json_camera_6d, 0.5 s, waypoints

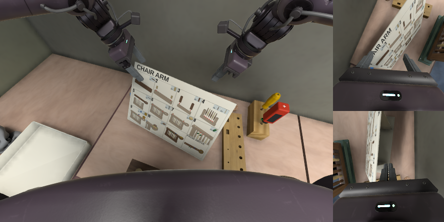R 176 -121 501, -32 39 86, 33 -81 49, 2. L -95 -157 517, 45 46 77, 1 86 -52, 87. Base. Camera 684, 0 -51 -86
{"right": {"position": [0.176, -0.121, 0.501], "rotation": [-0.888, -0.441, -0.133, 0.328, -0.808, 0.490], "gripper": 0.002}, "left": {"position": [-0.095, -0.157, 0.517], "rotation": [0.892, -0.239, -0.383, 0.008, 0.856, -0.517], "gripper": 0.087}, "base": [0.000, 0.000, 0.000]}

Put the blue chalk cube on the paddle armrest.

{"right": {"position": [0.174, -0.121, 0.500], "rotation": [-0.888, -0.440, -0.132, 0.328, -0.808, 0.489], "gripper": 0.006}, "left": {"position": [-0.182, -0.150, 0.598], "rotation": [0.869, -0.340, -0.359, 0.121, 0.850, -0.512], "gripper": 0.045}, "base": [0.000, 0.000, 0.000]}
